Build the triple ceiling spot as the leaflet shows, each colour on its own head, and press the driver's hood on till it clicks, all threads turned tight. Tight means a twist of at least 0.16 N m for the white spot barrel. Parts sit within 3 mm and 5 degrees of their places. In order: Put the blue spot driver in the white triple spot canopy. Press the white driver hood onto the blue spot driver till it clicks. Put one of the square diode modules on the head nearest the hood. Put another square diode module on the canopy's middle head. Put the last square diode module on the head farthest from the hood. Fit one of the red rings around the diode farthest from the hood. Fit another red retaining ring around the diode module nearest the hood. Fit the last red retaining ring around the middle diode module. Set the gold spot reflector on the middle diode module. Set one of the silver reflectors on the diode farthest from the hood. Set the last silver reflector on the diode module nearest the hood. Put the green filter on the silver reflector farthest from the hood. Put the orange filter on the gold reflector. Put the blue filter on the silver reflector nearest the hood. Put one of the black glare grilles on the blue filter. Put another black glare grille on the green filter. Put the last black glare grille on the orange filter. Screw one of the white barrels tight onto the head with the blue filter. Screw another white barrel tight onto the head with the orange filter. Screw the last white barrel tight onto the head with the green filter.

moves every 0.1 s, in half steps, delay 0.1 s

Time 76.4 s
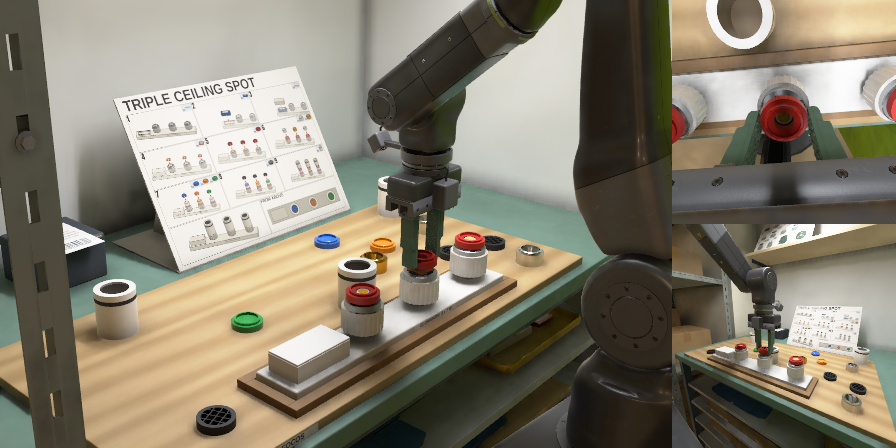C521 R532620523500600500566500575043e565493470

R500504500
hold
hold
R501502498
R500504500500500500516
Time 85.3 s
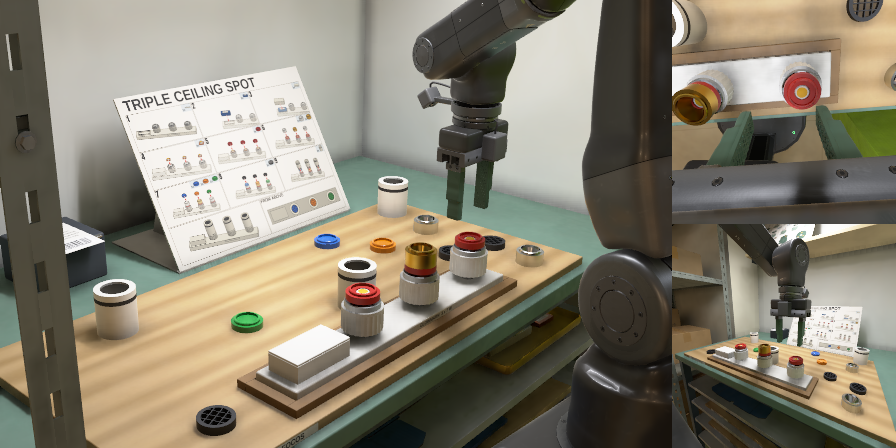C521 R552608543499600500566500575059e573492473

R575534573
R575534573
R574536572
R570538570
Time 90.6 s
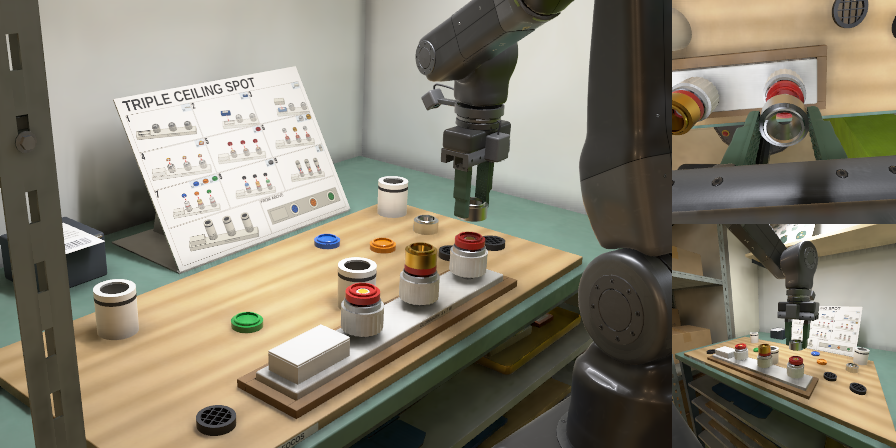C521 R552609546500600500566500575043e572493476

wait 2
R501514498
R503530500
R500534500
R500528500
R501522498
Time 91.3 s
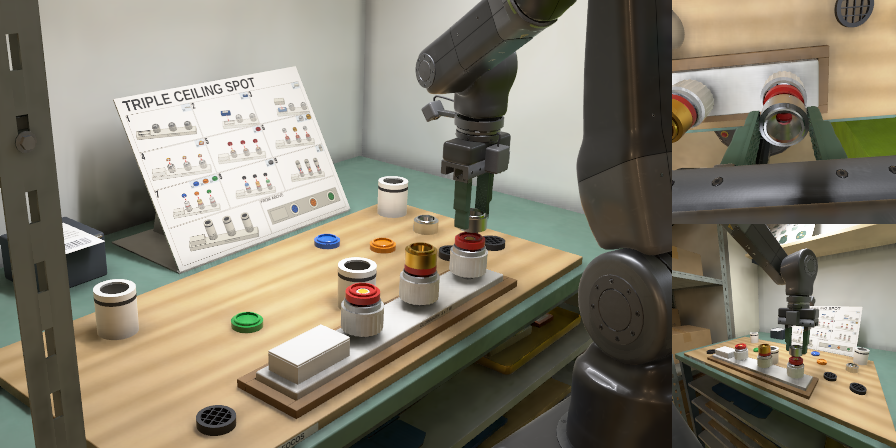C521 R552615546500600500566500575043e570495480

R501516498500500500516
R500508497
hold
R501500498
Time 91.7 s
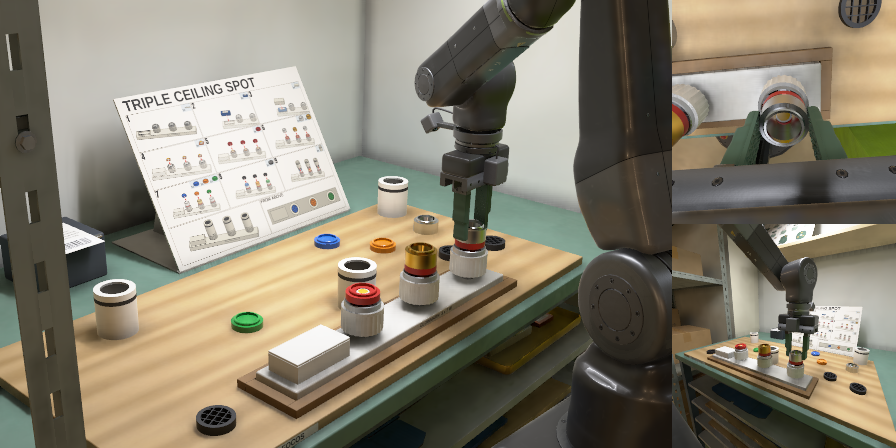C521 R552618546500600500566500575043e569495482

hold
R500500500
hold
hold
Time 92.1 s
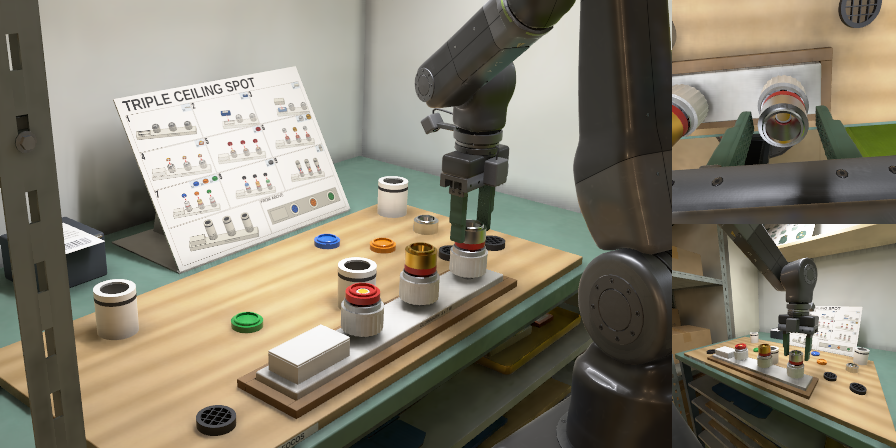C521 R552618546500600500566500575059e569495482

hold
R500476500
R500456507
R497454535
R490466567
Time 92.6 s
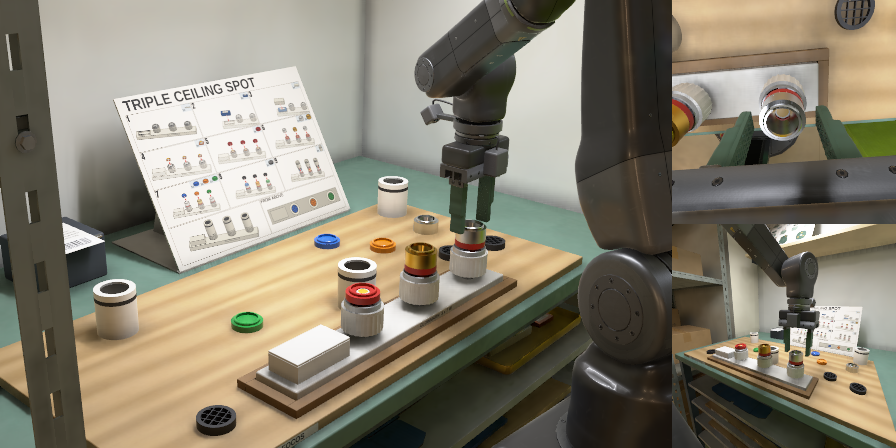C521 R552612548500600500566500575059e570495480

R485490591
R485510601
R484526602
R485532601
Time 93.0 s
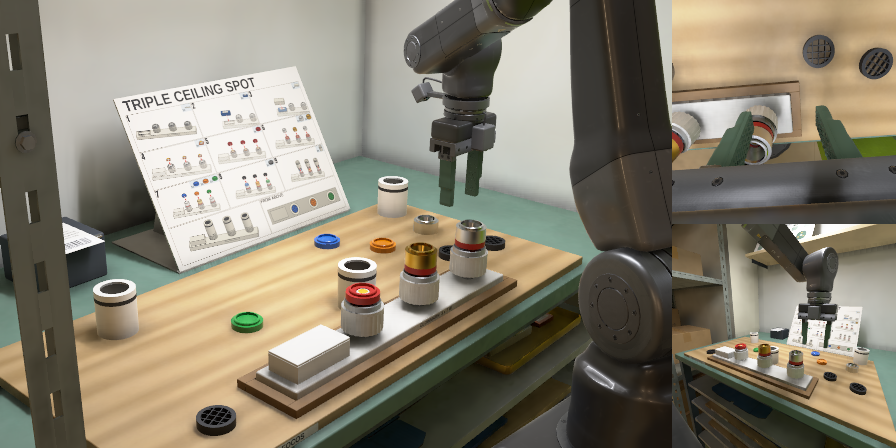C521 R549611568500600499566500575059e565502496

R486534599
R486534599
R484534598
R485536594
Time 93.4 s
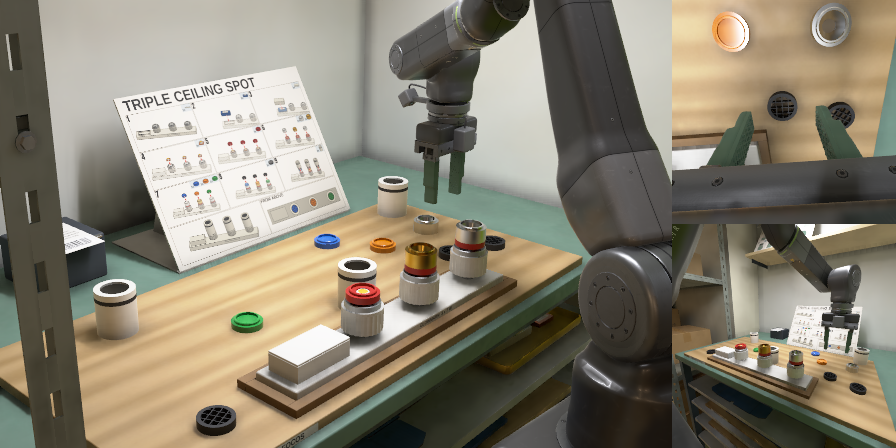C521 R546619591500600499566501575059e559514515

R488534583
R490530570
R493526547
R495524526
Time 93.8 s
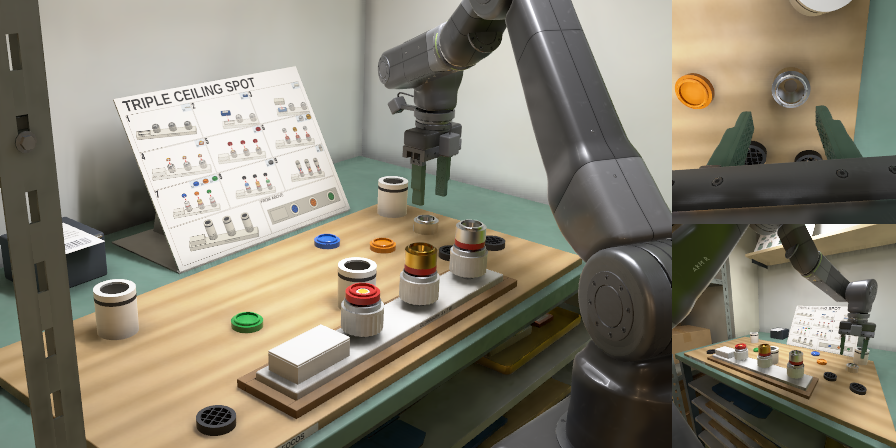C521 R543627608500600499566501575059e557527527

R497514510
hold
hold
hold
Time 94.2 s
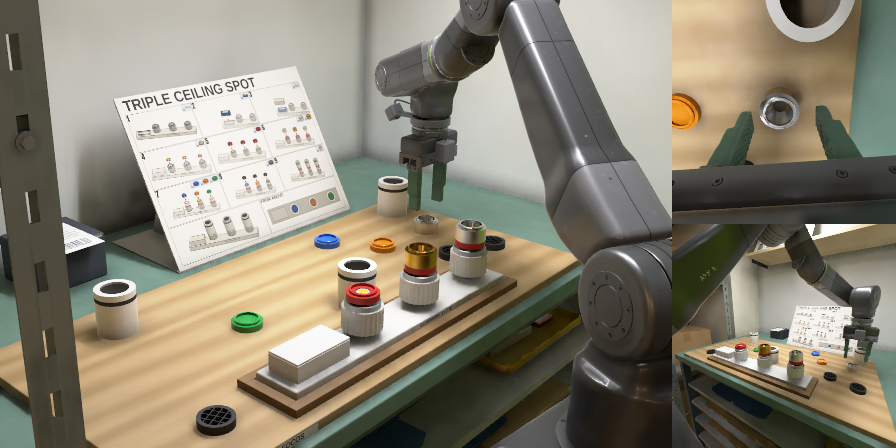C521 R543629611500600500566500575059e556529529

hold
hold
R498496496
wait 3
R503516492
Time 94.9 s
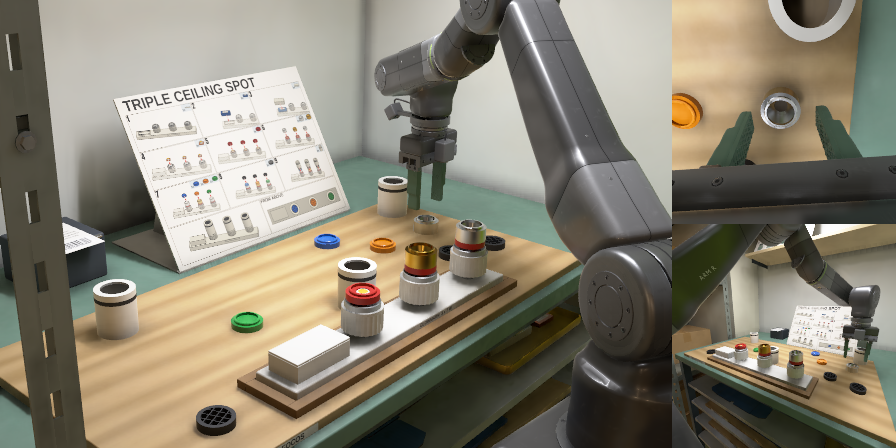C521 R542629611500600500566500575059e556528529

R504534488
R502538487
R502530491
R501522496
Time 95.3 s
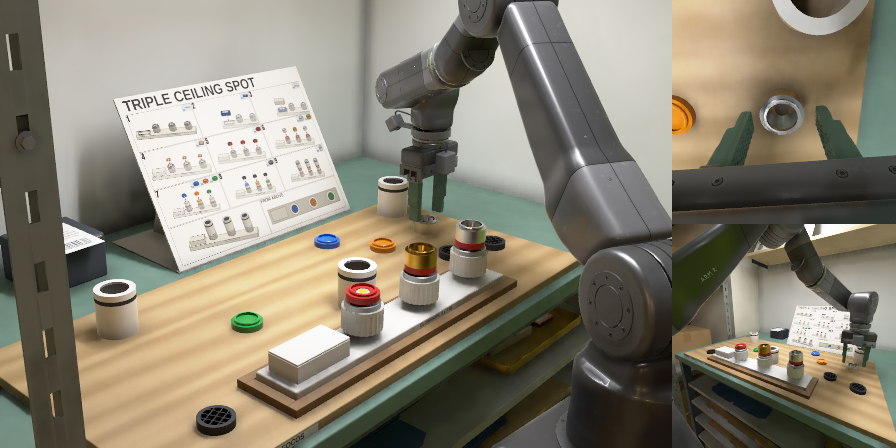C521 R543635609500600500566500575059e556530530

R500516497500500500474
R500510497
hold
hold
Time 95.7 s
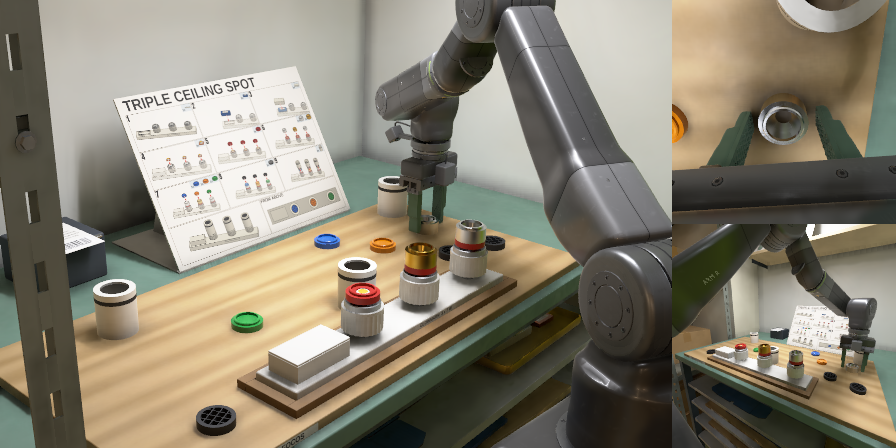C521 R543639609500600500566500575059e555531531

hold
R500498497
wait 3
R497478488
R493458475
